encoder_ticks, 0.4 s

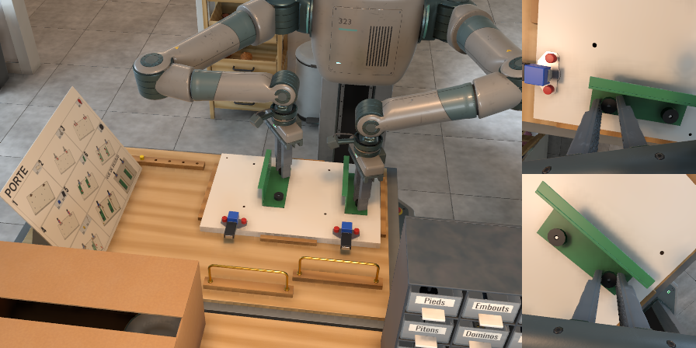R joints 81 47 -86 136 -96 92 147, 427 -194 851, 0 0 -100, -85 -53 0, 23. L joints 100 18 -107 109 -86 73 -162, 527 16 850, 0 0 -100, -95 -32 0, 25. Torso joints 630. Base. Camera 1725 -68 1935, -76 -11 -65, -14 99 -1
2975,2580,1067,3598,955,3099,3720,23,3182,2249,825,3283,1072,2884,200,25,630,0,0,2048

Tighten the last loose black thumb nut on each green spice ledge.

2991,2577,1052,3598,958,3094,3526,33,3193,2245,815,3286,1076,2876,399,35,629,0,0,2048
